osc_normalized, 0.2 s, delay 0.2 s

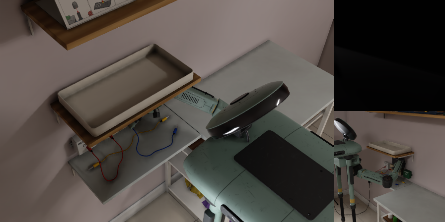R 743 -9 83, 21 60 -77, 2 -79 -61, 13. Base. Camera -289 664 1412, 53 -45 -71, -65 -76 0

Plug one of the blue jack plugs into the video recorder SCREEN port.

[-0.059, 0.008, 0.003, -0.001, 0.030, 0.038, 0.59, 0.003, 0.000, 0.000]
